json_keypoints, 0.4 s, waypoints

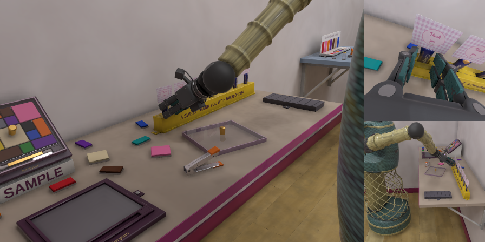R 738 177 77, 78 33 -53, 39 -92 0, 38. Base. Camera -159 508 388, 87 -35 -35, -40 -92 -5
{"arm": {"points": [644.3, 137.8, 140.9, 726.3, 203.9, 76.7, 748.9, 151.0, 76.9]}, "base": [0.0, 0.0, 0.000]}

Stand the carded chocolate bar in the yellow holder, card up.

{"arm": {"points": [607.1, 128.7, 160.1, 688.9, 195.4, 96.1, 711.8, 142.1, 96.0]}, "base": [0.1, 0.0, 0.000]}
